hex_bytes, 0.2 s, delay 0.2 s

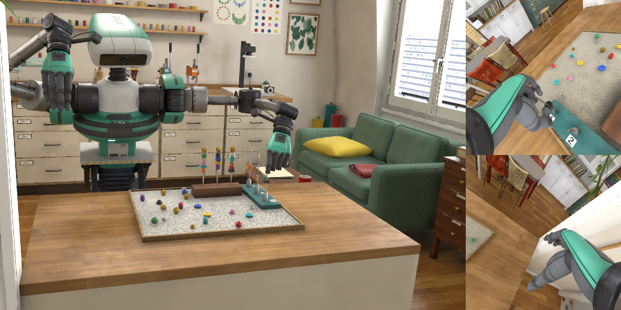R -437 206 1275, 0 100 0, 30 0 -95, 96, tips 15 -12 123, 21 106 124, 4 106 125, -13 107 122, -28 104 102. L 134 438 1489, -17 99 2, 10 0 99, 16, tips 17 -25 107, 17 -69 108, 6 -43 73, -10 -40 65, -21 -39 59. Base. Camera 563, 1 25 97, 100 -5 0

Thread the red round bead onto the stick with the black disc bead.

80080080080080080000080080080080080080080080080080080080080080080087C71E78285D8005DDD5A800800800800800800800800800800800800800800800800800800
